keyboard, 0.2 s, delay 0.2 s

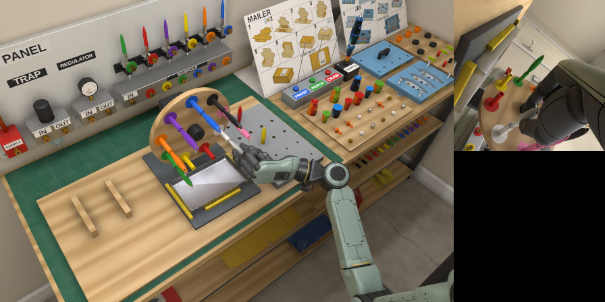R 59 795 716, -67 -4 74, -74 -9 -67, 0, tips 18 43 148, 24 68 150, 8 54 76, -14 52 68. Base. Camera 1732, 2 74 67, 100 -3 0

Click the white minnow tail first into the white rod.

> d1
